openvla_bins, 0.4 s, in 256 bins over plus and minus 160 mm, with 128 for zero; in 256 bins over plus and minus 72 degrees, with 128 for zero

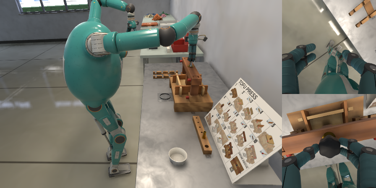R 324 -234 1122, 6 87 48, -20 48 -85, 39, tips 0 -28 145, 12 28 147, -12 28 146. L -70 -468 1487, 5 86 51, 71 33 -62, 56, tips 0 37 146, 12 -36 147, -12 -36 146. Base. Camera 1418, -5 -86 -51

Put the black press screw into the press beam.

128 128 128 128 128 128 100 128 118 129 128 138 129 128 138 129 128 128 128 128 128 128 114 128 128 128 128 128 128 128 128 128 128 128 128
